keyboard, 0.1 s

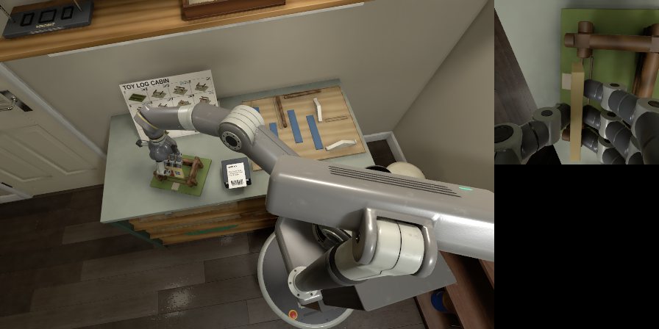R -405 1002 497, -4 98 -21, 23 22 95, 7, tips 0 -16 175, 30 13 178, 0 14 178, -30 14 178. Base. Camera 1137, -7 89 45, 100 7 0

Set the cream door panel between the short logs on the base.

> f3 s1 e1 j2 x7
